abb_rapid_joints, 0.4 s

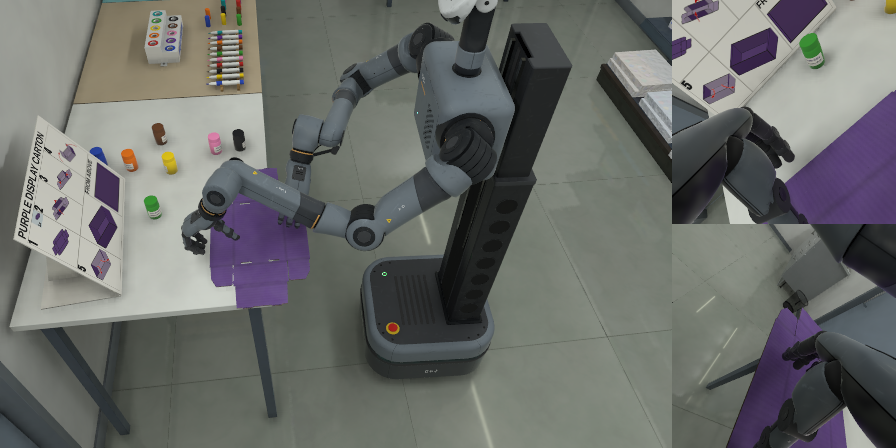R joints 35 34 -56 119 43 -64 -12, 469 54 839, 23 -3 -97, 12 99 0, 96, tips 17 -13 122, 29 106 123, 6 107 125, -18 107 121. L joints 43 12 -11 73 15 -87 17, 693 183 864, -20 0 -98, -98 4 20, 73, tips 15 25 116, 25 -63 126, 6 -65 122, -14 -62 121. Torso joints 616. Base. Camera 453 1104 1989, -6 -65 -76, -100 7 2
T_ROB_R: MoveAbsJ [35.3,34.4,-55.8,119.3,43.4,-64.4,-11.9], vmax, fine, tool0;
T_ROB_R: g_MoveTo 96.0;
T_ROB_R: Set_thumb [16.8,-12.9,121.9];
T_ROB_R: Set_index [29.1,106.3,123.4];
T_ROB_R: Set_middle [5.6,106.9,125.1];
T_ROB_R: Set_ring [-18.0,106.8,121.1];
T_ROB_L: MoveAbsJ [42.7,12.4,-10.8,73.2,15.3,-86.6,16.9], vmax, fine, tool0;
T_ROB_L: g_MoveTo 72.6;
T_ROB_L: Set_thumb [15.3,25.1,116.5];
T_ROB_L: Set_index [24.9,-63.3,126.2];
T_ROB_L: Set_middle [5.6,-64.8,121.7];
T_ROB_L: Set_ring [-13.9,-61.8,120.6];
Set_torso [615.8];
Set_base [0.0,0.0,0.0];

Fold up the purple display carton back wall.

T_ROB_R: MoveAbsJ [34.8,34.2,-56.4,118.7,42.7,-63.7,-12.1], vmax, fine, tool0;
T_ROB_R: Set_thumb [16.8,-12.7,121.9];
T_ROB_R: Set_index [29.1,105.9,123.5];
T_ROB_R: Set_middle [5.6,106.7,125.1];
T_ROB_L: MoveAbsJ [43.8,12.2,-11.1,70.9,15.4,-85.3,16.9], vmax, fine, tool0;
T_ROB_L: g_MoveTo 57.1;
T_ROB_L: Set_thumb [14.7,28.9,114.5];
T_ROB_L: Set_index [23.2,-46.1,119.3];
T_ROB_L: Set_middle [5.6,-47.9,116.2];
T_ROB_L: Set_ring [-12.5,-44.3,112.0];
